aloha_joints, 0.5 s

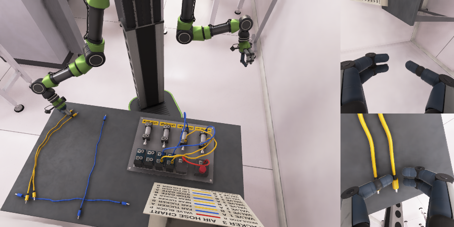R joints 89 12 66 34 -99 57, 148 -622 6, 0 0 -100, -84 -54 0, 17, tips 0 -17 127, 12 17 129, -12 17 129. L joints 64 -9 120 20 -99 -74, 383 479 245, 87 -17 -47, -43 21 -88, 31, tips 0 24 129, 12 -24 130, -12 -24 130. Torso joints 780. Base. Camera 963 -280 1073, -46 21 -86, 38 92 2
[1.109, -0.153, 2.087, 0.353, -1.733, -1.286, 0.24, 0.000, 0.024, 0.129, 0.012, -0.024, 0.130, -0.012, -0.024, 0.130, 1.554, 0.203, 1.144, 0.587, -1.729, 0.996, 0.13, 0.000, -0.017, 0.127, 0.012, 0.017, 0.129, -0.012, 0.017, 0.129, 0.780, 0.000, 0.000, 0.000]

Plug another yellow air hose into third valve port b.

[1.109, -0.153, 2.087, 0.353, -1.733, -1.286, 0.25, 0.000, 0.024, 0.130, 0.012, -0.024, 0.130, -0.012, -0.024, 0.130, 1.574, 0.225, 1.093, 0.579, -1.712, 0.962, 0.16, 0.000, -0.020, 0.130, 0.012, 0.018, 0.130, -0.012, 0.018, 0.130, 0.780, 0.000, 0.000, 0.000]
